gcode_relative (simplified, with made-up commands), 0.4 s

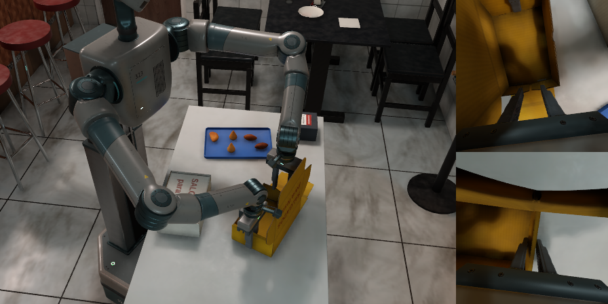R 612 -120 33, 0 1 -100, 0 -100 -1, 22. L 607 121 85, -1 0 -100, -100 2 1, 46. Base. Camera 1052 -1014 1371, -38 63 -67, 85 52 0

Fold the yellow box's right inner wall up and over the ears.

T1 G91 G1 X-0.1 Y0.3 Z-0.6 A-0.4 B0.1 C0.1 S12.1
T2 G91 G1 X0.0 Y0.0 Z0.0 A0.0 B0.0 C0.0 S46.7
